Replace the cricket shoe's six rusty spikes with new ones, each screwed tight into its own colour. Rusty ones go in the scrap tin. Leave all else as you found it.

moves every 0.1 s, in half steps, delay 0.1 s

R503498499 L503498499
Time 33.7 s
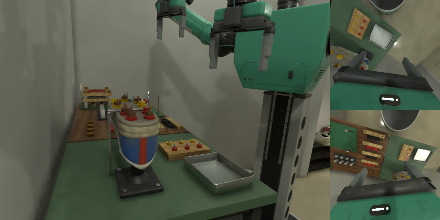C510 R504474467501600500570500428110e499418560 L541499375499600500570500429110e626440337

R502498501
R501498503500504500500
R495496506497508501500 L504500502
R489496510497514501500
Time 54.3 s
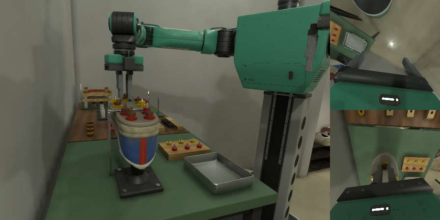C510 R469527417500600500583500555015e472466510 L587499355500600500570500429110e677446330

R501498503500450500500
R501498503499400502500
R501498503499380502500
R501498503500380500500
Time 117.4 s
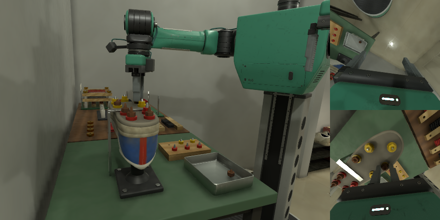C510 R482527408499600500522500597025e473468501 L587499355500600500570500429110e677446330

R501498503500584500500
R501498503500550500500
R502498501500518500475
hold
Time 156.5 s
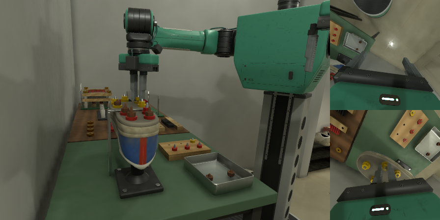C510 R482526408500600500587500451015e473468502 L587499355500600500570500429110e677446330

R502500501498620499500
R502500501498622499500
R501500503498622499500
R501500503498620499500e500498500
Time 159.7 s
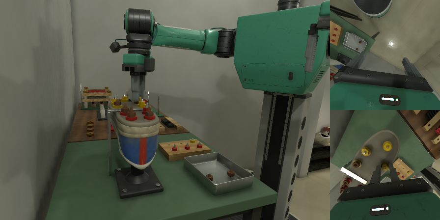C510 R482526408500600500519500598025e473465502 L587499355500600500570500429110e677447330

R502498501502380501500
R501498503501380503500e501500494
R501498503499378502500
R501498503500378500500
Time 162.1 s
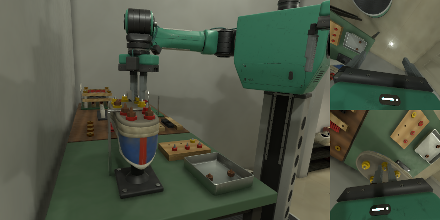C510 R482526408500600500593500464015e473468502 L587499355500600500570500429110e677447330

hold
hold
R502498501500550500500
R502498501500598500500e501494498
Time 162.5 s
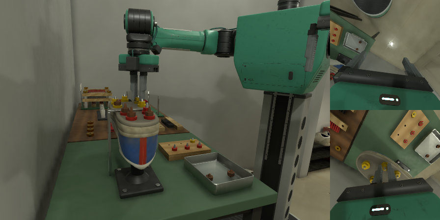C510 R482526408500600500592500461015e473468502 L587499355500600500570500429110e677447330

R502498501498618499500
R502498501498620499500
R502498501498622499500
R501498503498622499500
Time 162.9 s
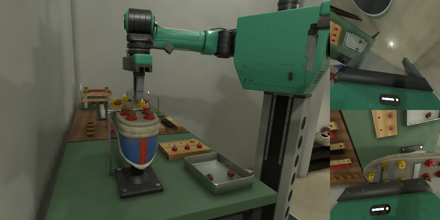C510 R482527408500600500529500404015e473467502 L587499355500600500570500429110e677447330

R501498503498622499500e501494494
R501498503498622499500
R501498503498622499500
R501498503498620499500
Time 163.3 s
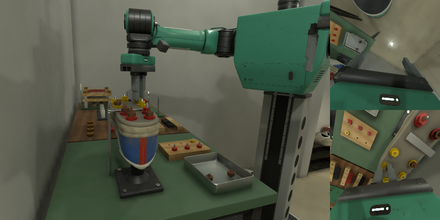C510 R482527408500600500443500418015e473466501 L587499355500600500570500429110e677447330

R501498503498620499500
R501498503498622499500e501494498
R501498503498620499500
R501498503500622500500
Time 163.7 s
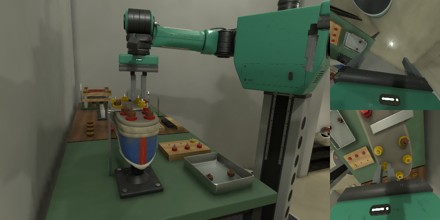C510 R482527408500600500400500493015e473466502 L587499355500600500570500429110e677447330

R503498504500622500500
R503498504498620499500
R503498504498620499500e501496494
R503498504498622499500
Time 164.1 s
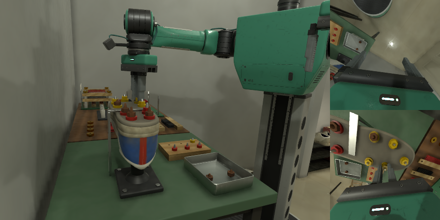C510 R481527408500600500432500574015e473466502 L587499355500600500570500429110e677447330

R503498504498622499500
R504498502499620497500
R504498502499620497500e501498494
R504498502498618499500
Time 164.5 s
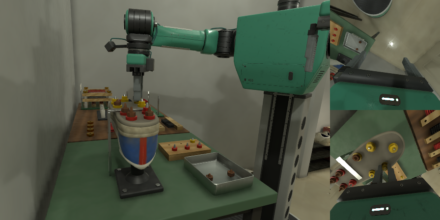C510 R481527408499600500515500599015e473465502 L587499355500600500570500429110e677447330

R504498502498604499500
R504498502499584497510
R504498502498548499500
R502498501500518500500
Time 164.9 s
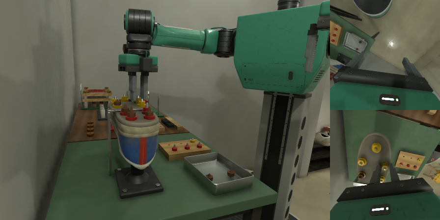C510 R482527408500600500575500566025e473465502 L587499355500600500570500429110e677447330

hold
hold
hold
R501498503500450500500e501496498
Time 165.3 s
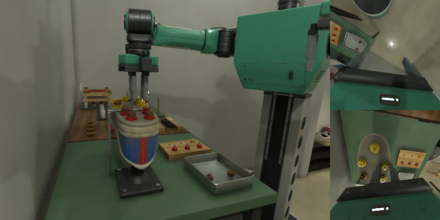C510 R482527408500600501578500563025e473465501 L587499355500600500570500429110e677447330

R501498503500400500500
R501498503500380500500
R501500503500380500500
R501500503499380502500
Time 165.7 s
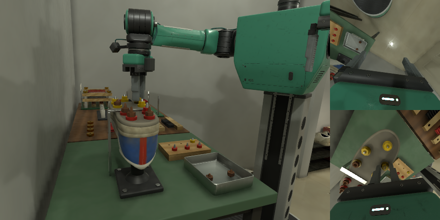C510 R482527408500600500520500598025e473465501 L587499355500600500570500429110e677447330

R501498503499378502500e501498494
R501498503500378500500
R502496501500378500500
R502498501499380502500
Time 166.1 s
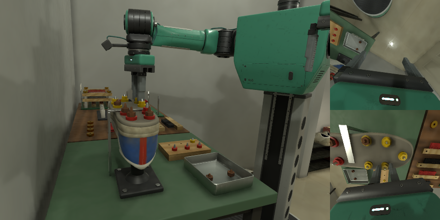C510 R482527408500600500435500576025e473465502 L587499355500600500570500429110e677447330

R499498502499378502500
R501500503502378501500
R502498501502378501500e501502494
R502498501500380500500
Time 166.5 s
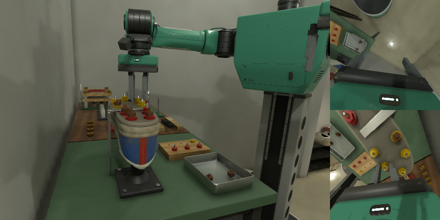C510 R482527408500600501400500497025e473466502 L587499355500600500570500429110e677447330

R501498503500380500500
R501500503499380502500e500502500
R501498503499378502500
R501498503500378500500
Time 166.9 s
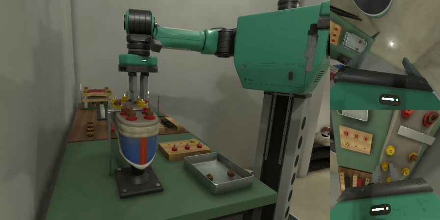C510 R482527408499600500440499420025e473467502 L587499355500600500570500429110e677447330

R502498501502380501500
R502498501502380501500
R502498501502378501500e501500494
R501498503500378500500
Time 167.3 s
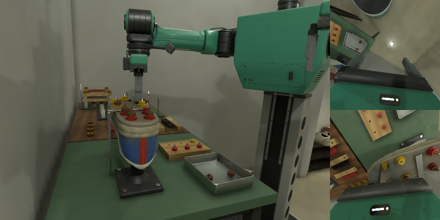C510 R482527408500600500525500403025e473468502 L587499355500600500570500429110e677447330

R501498503500382500500
R501500503500394500500
R501498503499414502500
R501498503499450502500
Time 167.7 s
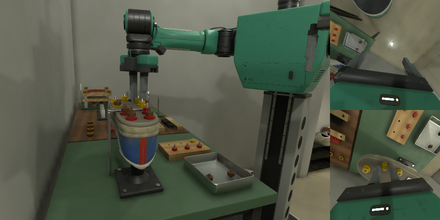C510 R482527408500600500588500452025e473468502 L587499355500600500570500429110e677446330

R501498503500484500475
hold
hold
hold
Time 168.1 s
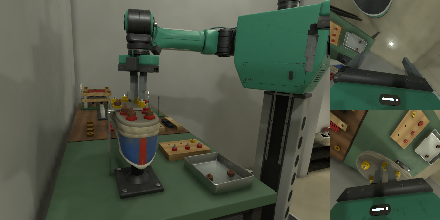C510 R482527408500600500594500465015e472468502 L587499355500600500570500429110e677446330

hold
hold
R502498501500550500500e502490492
R502498501500598500500
R502498501500618500500
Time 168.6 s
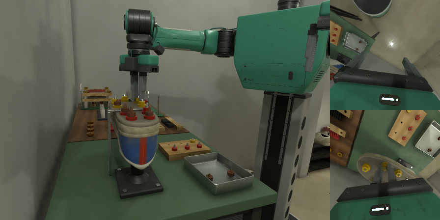C510 R482527408500600500582500442015e473467502 L587499355500600500570500429110e677447330

R502498501498620499500
R502498501498622499500
R501498503498622499500
R501498503498622499500e501496494
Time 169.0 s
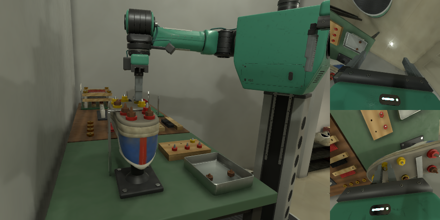C510 R482527408499600500507500400015e473467502 L587499355500600500570500429110e677447330

R501498503498620499500
R501498503498620499500
R501498503498622499500
R501498503498622499500e501494498
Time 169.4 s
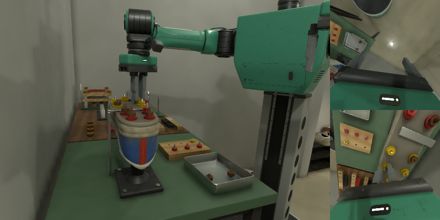C510 R482527408500600501426500432015e473467501 L587499355500600500570500429110e677447330

R501498503498620499500
R501498503498620499500
R501498503498620499500
R501498503500622500500
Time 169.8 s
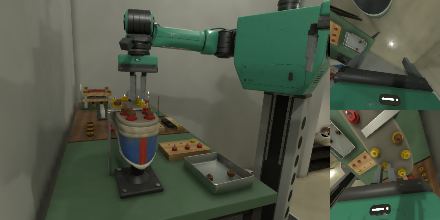C510 R482527408500600500401500515015e473466502 L587499355500600500570500429110e677447330

R503498504500622500500
R503498504498622499500e501494494
R503498504498620499500
R503498504498620499500
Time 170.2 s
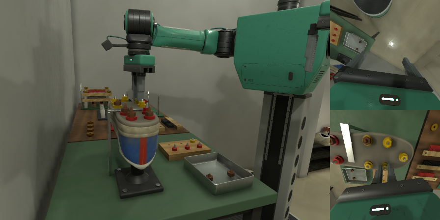C510 R481527408500600500451500587015e473465502 L587499355500600500570500429110e677447330

R504498502498620499500
R504498502499620497500
R504498502499618497500e502494492
R504498502498606499500
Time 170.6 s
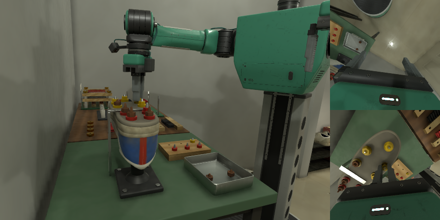C510 R481527408500600500536500593015e473465502 L587499355500600500570500429110e677447330

R504498502498586499510
R502498501498550499500
hold
R501500503
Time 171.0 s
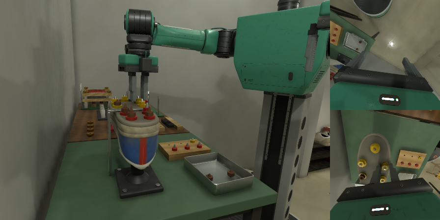C510 R482527408500600500577500563025e473464502 L587499355500600500570500429110e677447330

R501500503500500500500
hold
hold
R502498501500450500500
R502498501500400500500
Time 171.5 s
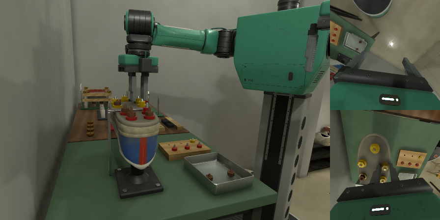C510 R482527408500600500577500563025e473464502 L587499355500600500570500429110e677447330

R501498503502380501500
R501498503502380501500
R501498503500378500500e501498494
R501498503499378502500
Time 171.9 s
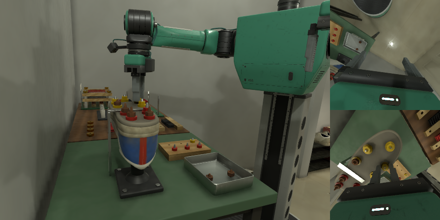C510 R482527408500600501508499600025e473466501 L587499355500600500570500429110e677447330

R501496503499380502500
R501498503500380500500
R500498500500378500500
R502500501499378502500
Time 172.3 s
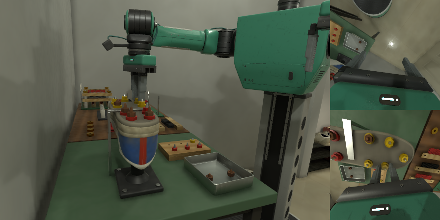C510 R482527408500600500427500569025e473466502 L587499355500600500570500429110e677447330

R502500501499380502500e501500494
R501498503502380501500
R501496503502378501500
R501498503500378500500
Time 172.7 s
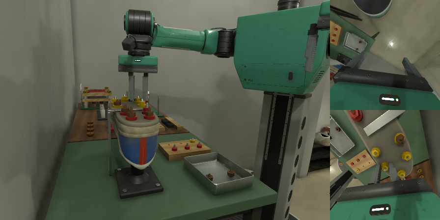C510 R482527408500600500401500486025e473466501 L587499355500600500570500429110e677447330

R501500503500380500500
R501500503500380500500e501500494
R502498501500380500500
R502496501499378502500
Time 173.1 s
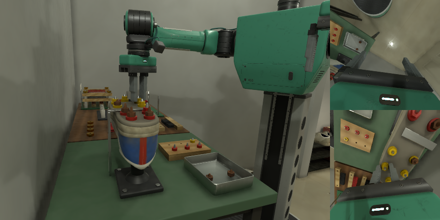C510 R482527408500600500449500414025e473467502 L587499355500600500570500429110e677447330

R501498503499378502500
R501498503502378501500
R501498503502378501500e501500494
R502498501500382500500
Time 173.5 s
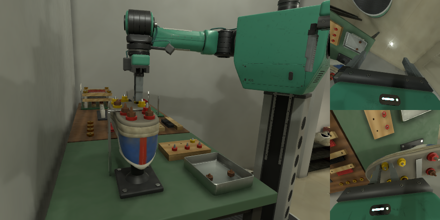C510 R482527408500600500536500407025e473468502 L587499355500600500570500429110e677447330

R501498503500396500500
R501500503501416503500
R501498503499450502500
R502498501500482500475
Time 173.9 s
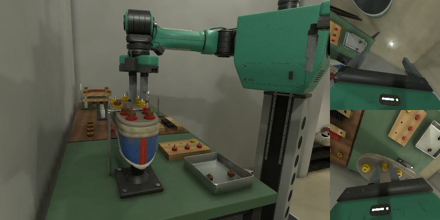C510 R482527408500600500591500458025e473468502 L587499355500600500570500429110e677447330

hold
hold
hold
hold
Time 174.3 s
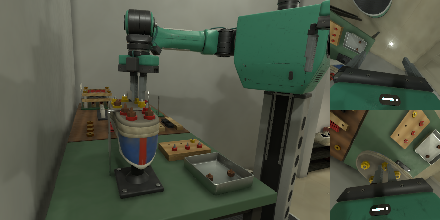C510 R482527408500600500594500465015e473468502 L587499355500600500570500429110e677447330

hold
R501498503500546500500
R501498503500592500500e501498494
R502498501498612499500
R502498501498612499500
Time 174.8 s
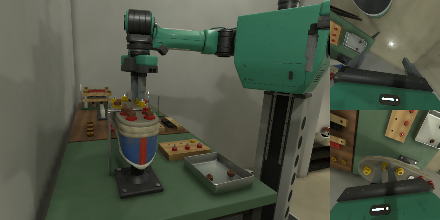C510 R482527408500600500570501429015e473468502 L587499355500600500570500429110e677446330

R502498501498612499500e501494498
R501498503498612499500
R501498503498612499500
R501498503498612499500
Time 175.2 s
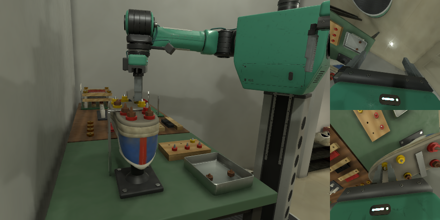C510 R482527408500600500495500400015e473467501 L587499355500600500570500429110e677447330

R502498501498612499500
R502498501498612499500
R502498501498610499500e500498500
R501498503498612499500
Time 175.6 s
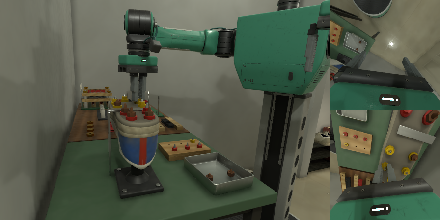C510 R482527408500600501423500436015e473467501 L587499355500600500570500429110e677447330

R501498503498612499500
R501498503498612499500e501494498
R501498503498612499500
R502498501498612499500
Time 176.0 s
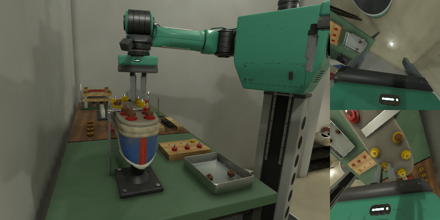C510 R482527408500600500401500513015e473466502 L587499355500600500570500429110e677447330

R502498501500612500500
R502498501500608500500
R502498501498586499500
R501498503498560499500
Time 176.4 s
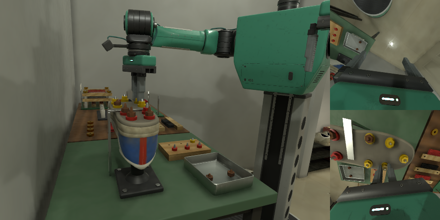C510 R482527408500600500440500580015e473466501 L587499355500600500570500429110e677447330

R501498503500542500500
R501498503500536500500
R502498501498532499500
R502498501500532500500
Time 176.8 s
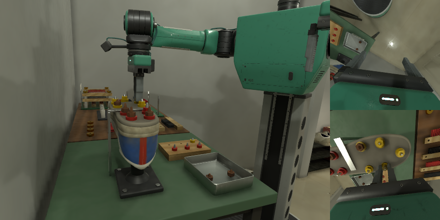C510 R482527408500600500469500595015e473466501 L587499355500600500570500429110e677447330

R502498501500532500500e501494498
R502498501498532499500
R502498501500532500500
R501498503500532500500
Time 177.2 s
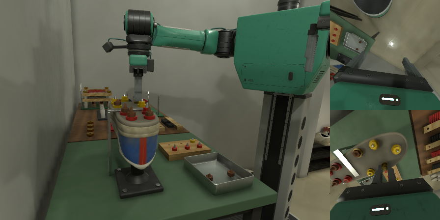C510 R482527408500600500492500600015e473465501 L587499355500600500570500429110e677447330

R502498501498532499500
R502498501500532500500
R502498501500532500500
R502498501498530499500
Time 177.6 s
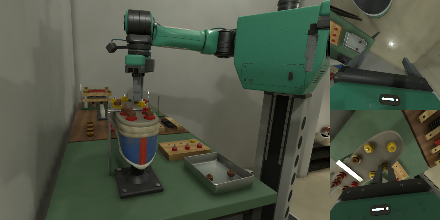C510 R482527408500600501515499599015e473465501 L587499355500600500570500429110e677447330

R502498501500496500500
hold
hold
hold
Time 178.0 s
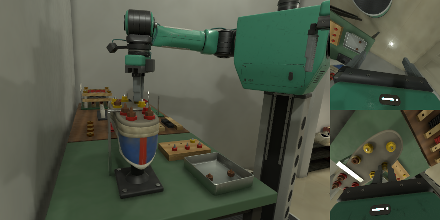C510 R482527408500600501515499599015e473465501 L587499355500600500570500429110e677447330

hold
R501498503500500500510
hold
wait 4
R499480497497510501500
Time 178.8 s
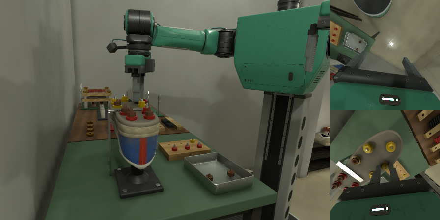C510 R482527408500600501515499599025e473465501 L587499355500600500570500429110e677447330

R494462490497522501500
R476454466500534500500
R460458441500544500503
R453482427500548500500
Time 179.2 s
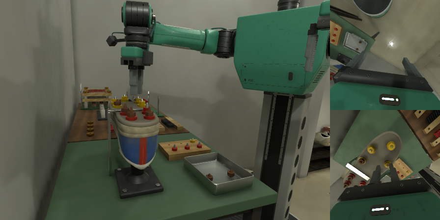C510 R479521405500600500530500596025e473463498 L587499355500600500570500429110e677447330

R456508430498546499500
R471528458498538499500
R486532482499528502500
R496528498499516502500
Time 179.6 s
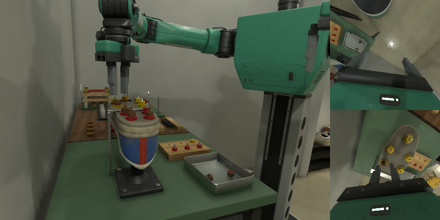C510 R471521391501600500559499581028e477463485 L587499354500600500570500429110e677447330

R501518503
R501510503
hold
hold
